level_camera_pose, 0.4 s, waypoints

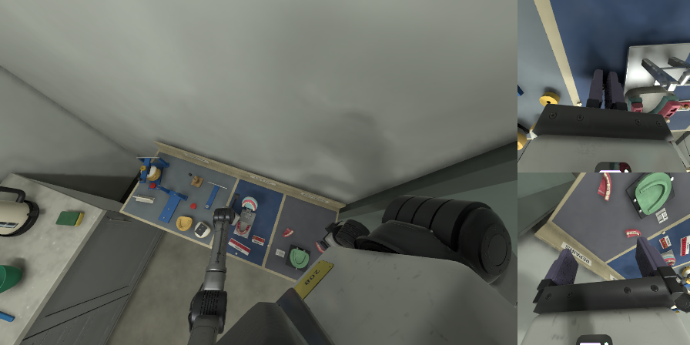R 289 739 6, 0 100 0, -76 0 -65, 94. L -136 943 113, 9 99 15, 84 0 -54, 8. Base. Camera 961, 0 94 35, 100 0 0
R572685252500600500424500435094 L466736278509599515584500446008 B500500500

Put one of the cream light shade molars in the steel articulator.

L467728278509599514584500446000
